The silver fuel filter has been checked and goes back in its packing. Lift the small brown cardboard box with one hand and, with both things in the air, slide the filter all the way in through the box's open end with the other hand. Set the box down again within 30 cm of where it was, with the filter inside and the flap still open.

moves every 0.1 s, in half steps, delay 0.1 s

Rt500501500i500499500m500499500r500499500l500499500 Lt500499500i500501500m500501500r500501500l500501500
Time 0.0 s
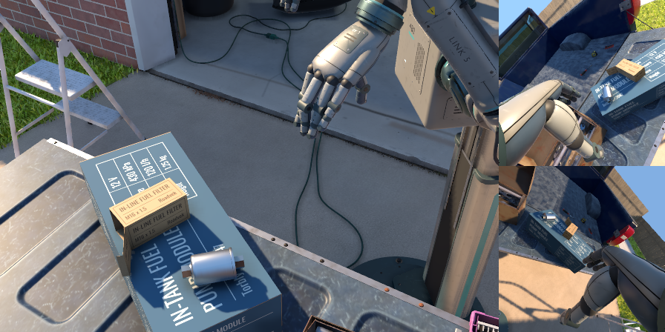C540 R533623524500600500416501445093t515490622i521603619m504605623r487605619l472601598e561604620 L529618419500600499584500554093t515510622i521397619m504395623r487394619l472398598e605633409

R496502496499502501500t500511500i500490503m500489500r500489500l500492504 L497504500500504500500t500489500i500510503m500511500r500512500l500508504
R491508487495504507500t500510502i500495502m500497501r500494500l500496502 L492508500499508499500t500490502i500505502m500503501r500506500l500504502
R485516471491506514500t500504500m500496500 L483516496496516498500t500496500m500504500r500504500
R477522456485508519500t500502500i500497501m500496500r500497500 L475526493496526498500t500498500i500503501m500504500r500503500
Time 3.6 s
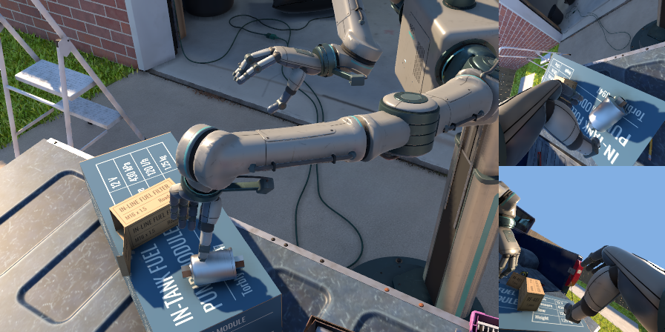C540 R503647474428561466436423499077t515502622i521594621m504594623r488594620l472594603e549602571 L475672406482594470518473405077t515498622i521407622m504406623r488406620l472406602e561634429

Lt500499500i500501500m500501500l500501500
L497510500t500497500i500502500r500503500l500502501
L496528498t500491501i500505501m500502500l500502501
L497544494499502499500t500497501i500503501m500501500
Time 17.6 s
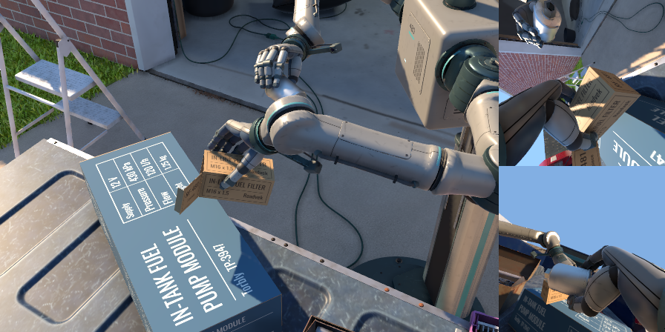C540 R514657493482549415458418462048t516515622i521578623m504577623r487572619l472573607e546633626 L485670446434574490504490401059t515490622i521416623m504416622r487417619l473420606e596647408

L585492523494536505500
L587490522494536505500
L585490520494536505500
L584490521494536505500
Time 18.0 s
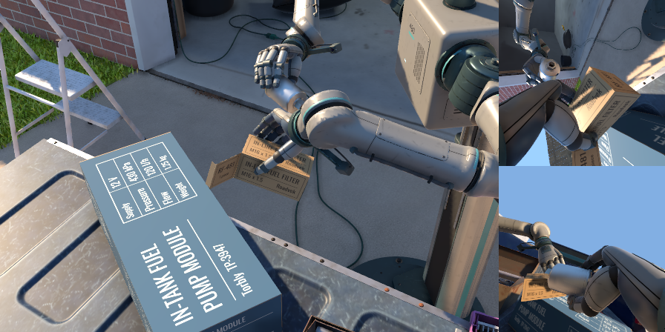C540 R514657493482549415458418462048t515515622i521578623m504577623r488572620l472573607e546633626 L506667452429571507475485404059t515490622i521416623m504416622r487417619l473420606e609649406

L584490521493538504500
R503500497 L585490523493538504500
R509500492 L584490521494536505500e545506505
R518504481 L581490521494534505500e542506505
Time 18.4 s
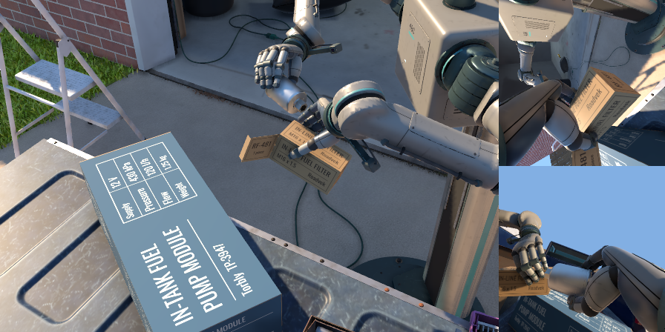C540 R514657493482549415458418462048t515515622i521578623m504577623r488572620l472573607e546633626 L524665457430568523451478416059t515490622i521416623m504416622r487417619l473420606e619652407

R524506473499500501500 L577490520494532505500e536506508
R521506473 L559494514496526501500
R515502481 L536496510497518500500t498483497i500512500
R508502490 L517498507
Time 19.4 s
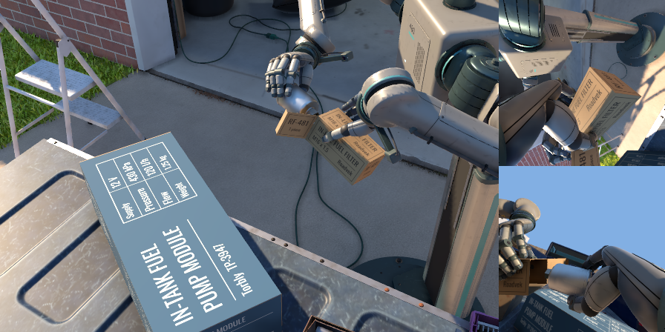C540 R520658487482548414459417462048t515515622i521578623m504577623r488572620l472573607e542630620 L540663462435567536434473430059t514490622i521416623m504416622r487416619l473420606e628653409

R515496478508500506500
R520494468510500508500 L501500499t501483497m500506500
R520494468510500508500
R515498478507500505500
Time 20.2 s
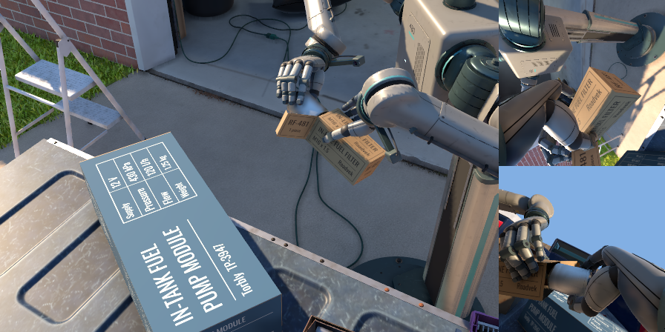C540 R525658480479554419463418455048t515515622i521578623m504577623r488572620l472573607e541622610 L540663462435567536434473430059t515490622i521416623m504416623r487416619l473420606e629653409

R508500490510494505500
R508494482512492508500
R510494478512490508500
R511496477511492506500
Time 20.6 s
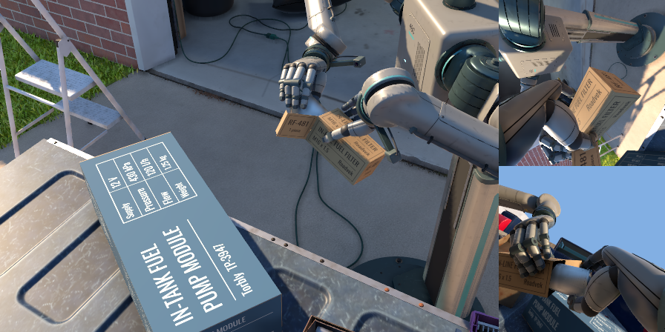C540 R526659478480558421468420449048t515515622i521578623m504577623r488572620l472573607e542619609 L540663462435567536434473430059t515490622i521416623m504416623r487416619l473420606e629653409

R514498477510494505500
R515502478506496503500
R515506481
hold
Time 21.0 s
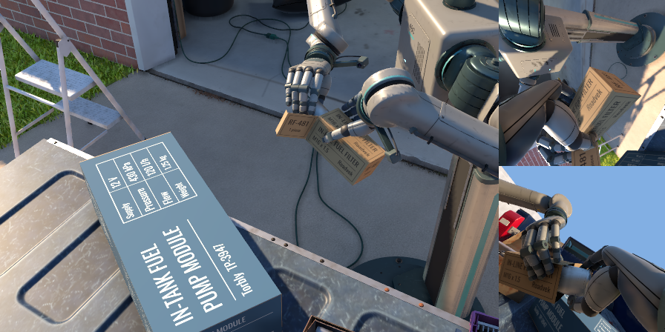C540 R529659473482563424474423442048t515515622i521578623m504577623r488572620l472573607e542615603 L540663462435567536434473430059t515490622i521416623m504416623r487416619l473420606e629653409

R503500497
hold
hold
R501500501t501514497i500490499m500496499r500499500
Rt500505500i500497500m500499500
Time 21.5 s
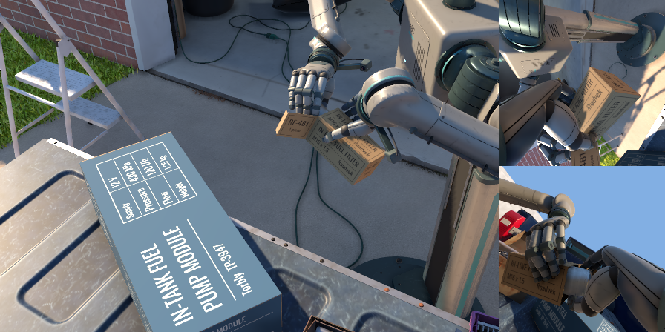C540 R531660471482563424474423442048t515515622i521578623m504577623r488572620l472573607e542614601 L540663462435567536434473430059t515490622i521416623m504416623r487416619l473420606e629653409

Rt500499500i500501500m500501500r500501500l500501500
Rt500497500i500503500m500503500r500504500l500504500
Rt500496500i500505500m500505500r500506500l501504500
R500500500t500494499i500508500m500508500r500513500l501513497
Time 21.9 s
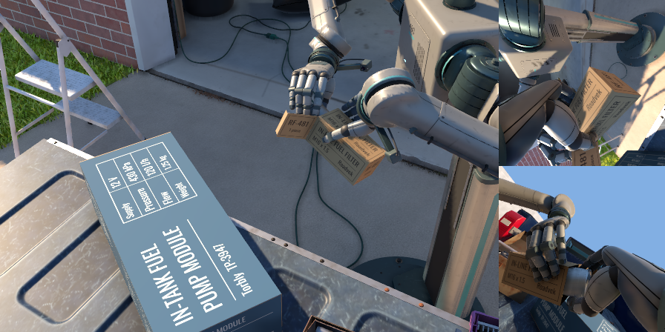C540 R531660472482563424474423442052t515512622i521580623m504578623r488574620l472575607e542614601 L540663462435567536434473430059t515490622i521416623m504416623r487417619l473420606e629653409

Rt500495499i500505500r500511500l501510498
Rt500498500l500509498
R499500501t500499500i500502499m500504500r500505500l499505498
R491498511499498499500
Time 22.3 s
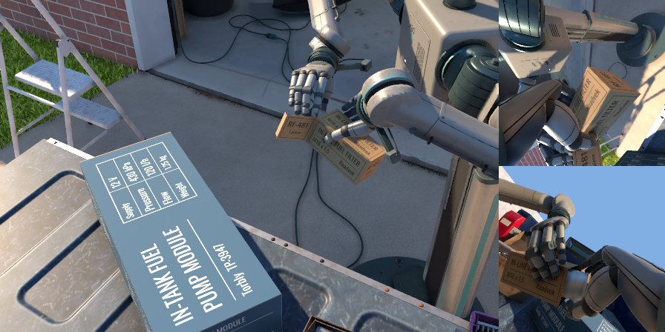C540 R531660472482563424474423442065t515507622i521587623m504586623r488586620l473587605e542614601 L540663462435567536434473430059t516490622i521416623m504416623r487417619l473420606e629653409

R482494519497492494500m500502500
R476492527495484486500
R471492531493480480500
R473496530494478478500
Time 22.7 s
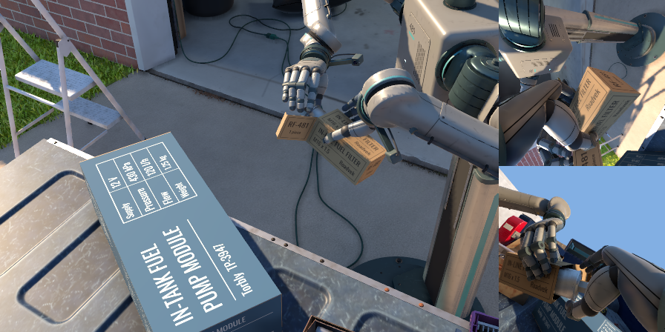C540 R528659474487562423474423442067t515506622i521588623m504589623r488589620l472590604e540622609 L540663462435567536434473430059t516490622i521416623m504416623r487417619l473420606e628653409

R478498523495480480500
R476500521495482483500
R478500520495484486500e504634510
R484502518495488488500e507580502
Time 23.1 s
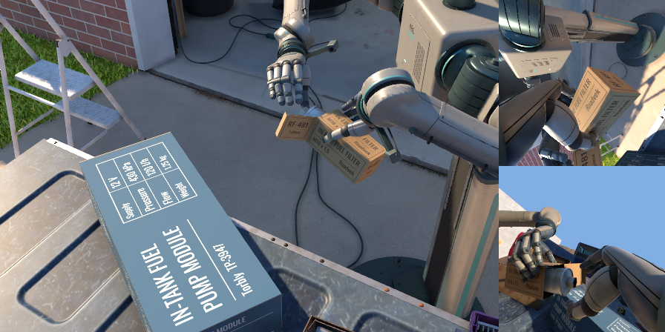C540 R523657480511558420471424441067t515506622i521588623m504589623r488589620l472590604e538651618 L540663462435567536434473430059t516490622i521416623m504416623r487417619l473420606e628653409

R495498507e504540499 Lt498483497
hold
hold
hold
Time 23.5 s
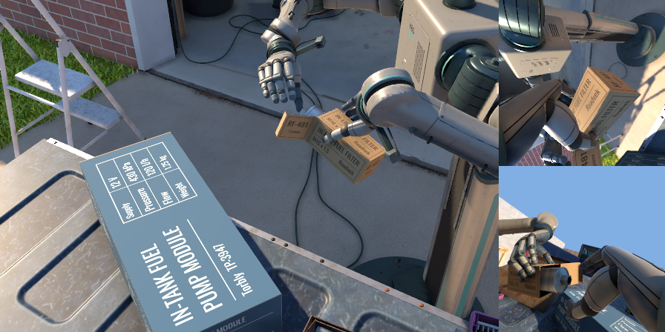C540 R520657483518556419471424441067t515506622i521588623m504589623r488589620l472590604e539662618 L540663462435567536434473430059t515490622i521416623m504416623r487417619l473420606e628653409

R501500501
hold
Rt510506502i500506499m500502500
Rt537525498i501521494m500512500r499507499l500501500
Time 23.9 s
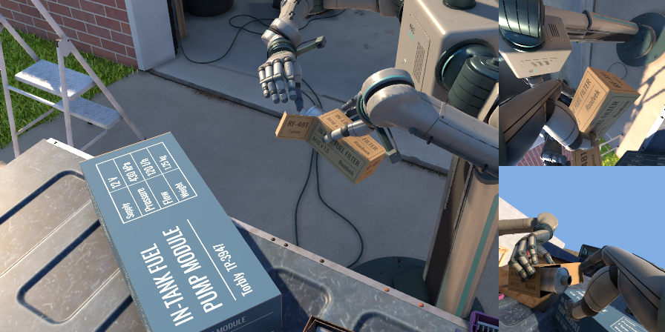C540 R521657483518556419470424441067t515506622i521588623m504589623r488589620l472590604e539662618 L540663462435567536434473430059t515490622i521416623m504416623r487417619l473420606e629653409

Rt553549484i504541480m500539492r498521495l497507497
Rt544568466i505544472m500547484r496538486l492519489
R500500500t509573455i504529477m501540480r496539480l490524483
Rt489552466i502511489m501522485l492521482
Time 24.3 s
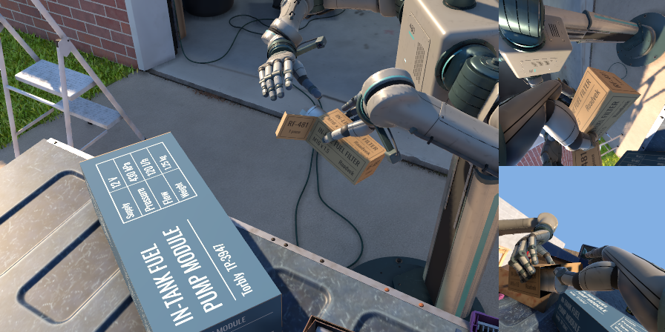C540 R521657483518556419470424441063t562539616i524619612m504614620r486603617l470594602e539662618 L540663462435567536434473430059t515490622i521416623m504416623r487417619l473420606e629653409

Rt483528480i501503496m500510492r499512489
Rt490507496i498496505m500502498r499507493
Rt496491507i492472522m499478515r500490507l499499500
Rt492476514i491440528m499425518r502447521l502475517
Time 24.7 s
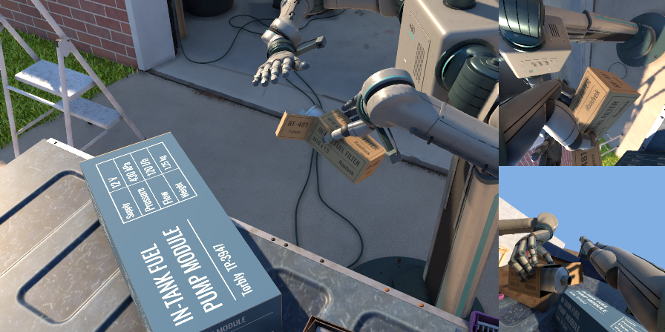C540 R521657483518556419470424441024t559602574i526638595m504645602r483638597l461619583e539662618 L540663462435567536434473430059t515490622i521416623m504416623r487417619l473420606e629653409

Rt481463511i494428519m501406495r506407502l511436515
Rt469456499i498444505m503420470r508412474l517423491
Rt473466493i500469497r506448466l515441473
Rt484480495i500488498l511474473
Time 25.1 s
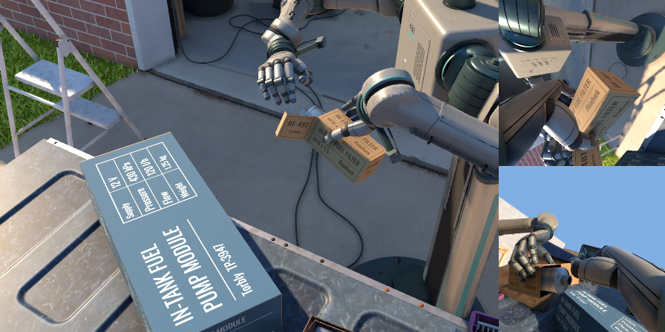C540 R521657483518556419470424441000t540567587i517565623m505551606r488550605l469559600e539662618 L540663462435567536434473430059t515490622i521416623m504416623r487417619l473420606e629653409

Rt492491497m500496493r501495492l506495490
Rt497498498r501497493l503498494
R503504492499498499500t498498499i500499500
R507506483497498497500t499499499i501496499r500499496l501499497
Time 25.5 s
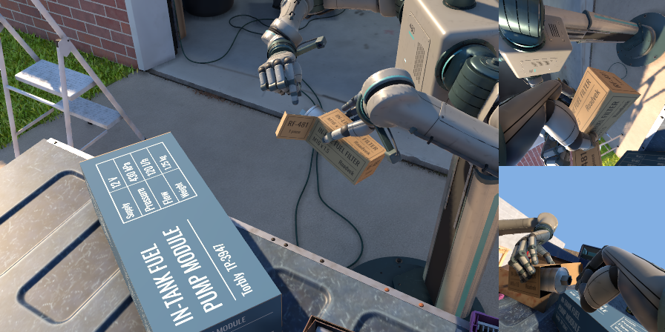C540 R521657483518556419470424441000t522546581i517554620m506537588r491532582l480533574e539662618 L540663462435567536434473430059t515490622i521416623m504416623r487417619l473420606e629653409

R514510477494498497500
R521512473
R527514470
R530514470499500499500
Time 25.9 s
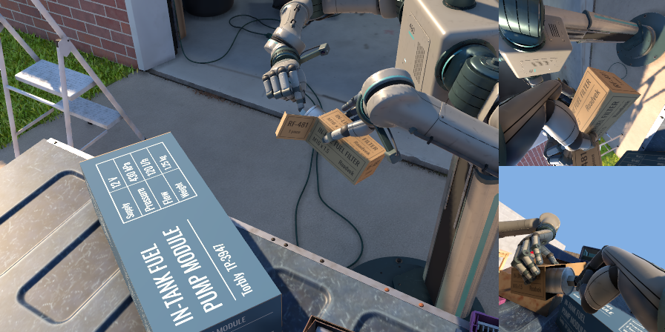C540 R524659478520553418470423443000t522545580i518550619m506537588r491531578l481532571e538665615 L540663462435567536434473430059t515490622i521416623m504416623r487417619l473420606e629653409

R534514469
R533514468
R529510469
R523510471
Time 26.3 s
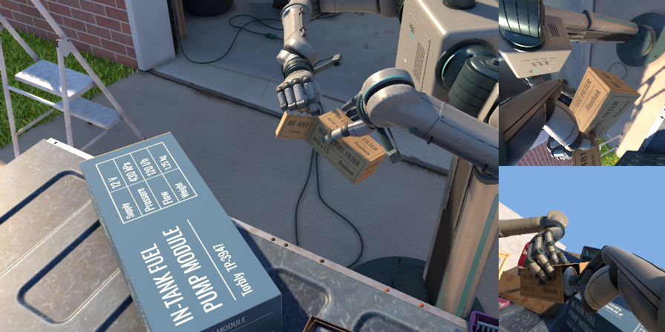C540 R531662471521552417469423444000t522545580i518550619m506537588r491531578l481532571e535661610 L540663462435567536434473430059t515490622i521416623m504416623r487417619l473420606e629653409

R518508478
R512506486i499499500
R507502493
Rt499499500
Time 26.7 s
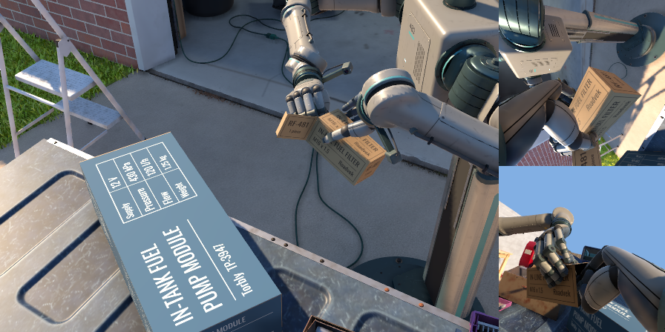C540 R535663466521553417469423444000t522545580i518549619m506537587r491531578l481532571e533657606 L540663462435567536434473430059t515490622i521416623m504416623r487416619l473420606e629653409

R497498506
R486494518
R473490533
R462486545
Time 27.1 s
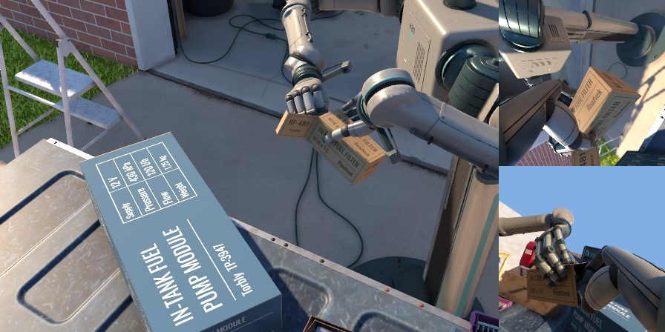C540 R535663467521553418470424443000t521545580i518549619m506537587r491531578l481532571e533658607 L540663462435567536434473430059t515490622i521416623m504416623r487416619l473420606e629653409

R464486541 Lt500483497
R473488530
R486494515
R496498504
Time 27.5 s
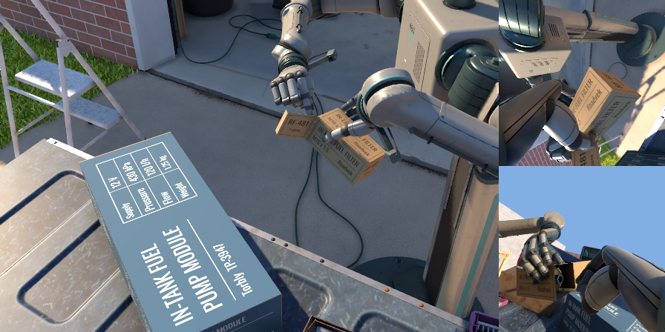C540 R527660475521553417469423444000t521545580i518549619m506537587r491531578l481532571e537664613 L540663462435567536434473430059t515490622i521416623m504416623r487416619l473420606e629653409

hold
hold
R501492510 L488502492500494497500
R497482521 L474504483502488496500
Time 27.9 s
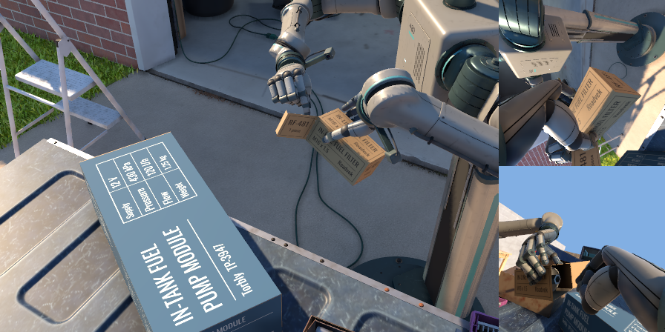C540 R526659476521553417469423444000t521545580i518549619m506537587r491531578l481532571e537664614 L540663462435567536434473430059t515490622i521416623m504416623r487416619l473420606e629653409

R494468538 L455508471502478493500
R493456552 L437512460503470492500
R494450559 L429514454505466490500
R493452558 L427514452503466489500
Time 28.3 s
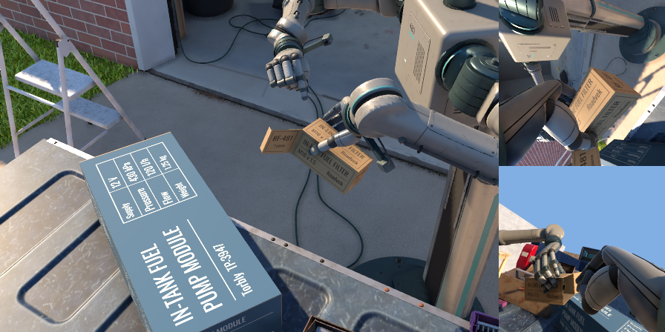C540 R525653484520553417469423444000t521545580i518549619m506537587r491531578l481532571e540662620 L530665455433569527444477420059t515490622i521416623m504416623r487416619l473420606e624652408

R495464542 L427514452503464489500
R496478525 L426516451505464490500
R499490511 L425516449505464490500
L423514451503464489500
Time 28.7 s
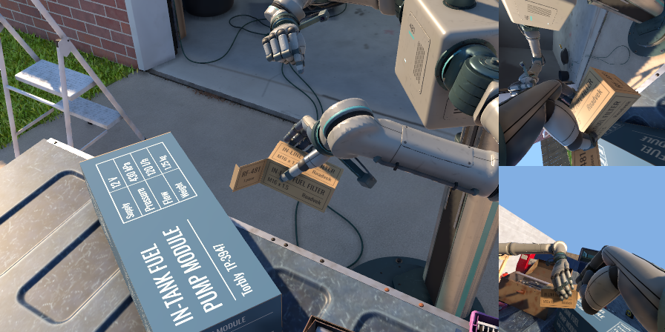C540 R524645494521553418469423443000t521545580i518549619m506537587r491531578l481532571e545660627 L514668444434574512466484407059t515490622i521416623m504416623r487416619l473420606e615650406

R500500500 L425514452503464489500
L425514452505464490500
L425514452503464492500
L425512452502464490500
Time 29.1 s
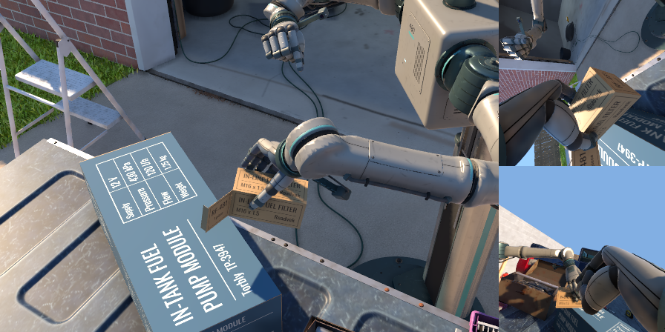C540 R523644494521553418469423443000t521545580i518549619m506537587r491531578l481532571e545660627 L497672433440580497491490401059t515490622i521416623m504416623r487416619l473420606e604648407

L423512451503464489500e436498512
L423514451505464490500
L423516451505464490500
L425512452503464492500
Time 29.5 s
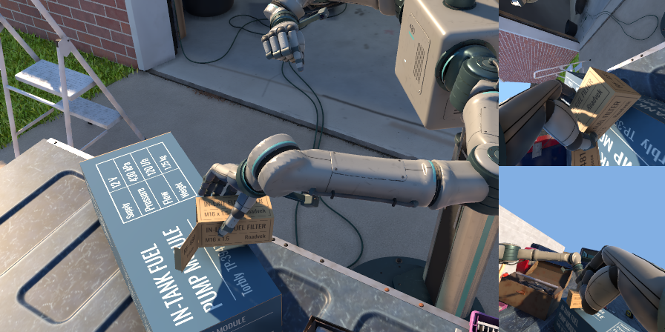C540 R523645494521553418469423443000t521545580i518549619m506537587r491531578l481532571e545660627 L481676421449585485517493402059t515490622i521416623m504416623r487416619l473420606e590647409

L434514460503468492500
L446516467502474493500
L468518480502486496500
L486518491499494499500
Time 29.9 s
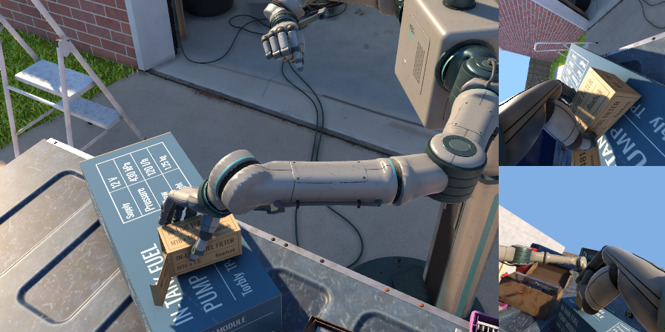C540 R523645494521553418469423443000t521545580i518549619m506537587r491531578l481532571e545660627 L467680412460589477539493408059t515490622i521416623m504416623r487416619l473420606e575646416

L496514496
L500508500
L501504501
hold
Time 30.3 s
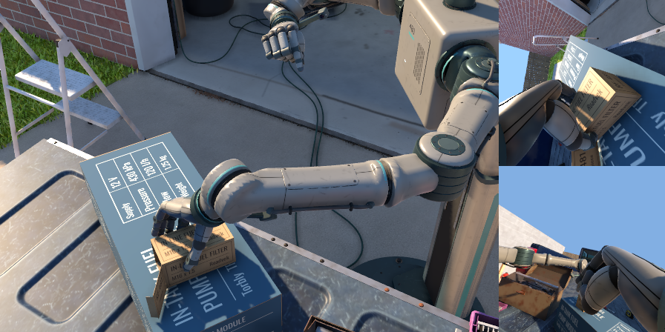C540 R524644494521553418470423443000t521545580i518549619m506537587r491531578l481532571e545660627 L465684410461589475541493409059t515490622i521416623m504416623r487416619l473420606e573646417

hold
L500500500503500500500t500491499i500506500m500503500r500502500
L500498500503498500500t500501500i501500500m500499500r501500500
L500484503t500502500i500498500m500498500r500498500l500498500
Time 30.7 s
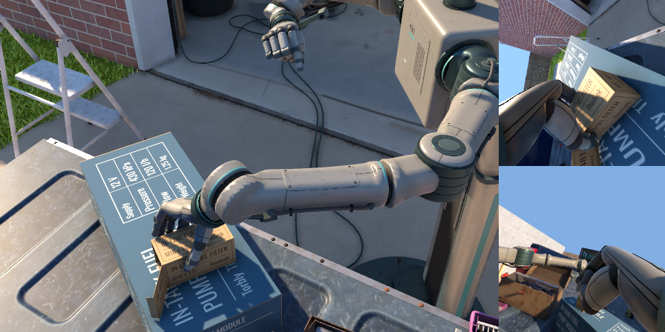C540 R524644494521553418469423443000t521545580i518549619m506537587r491531578l481532571e545660627 L465684411461589476542494409060t515490623i521415623m504416623r487416619l473420606e573647417

L501468501t500504500i500496500m500496500r500495500l501496499
L503446500t500509499i499490499m500490500r499490500l501488496
L504432496t500514499i500486497m500486500r500488500l500481492
L513426488t500510500i500490498l499487495
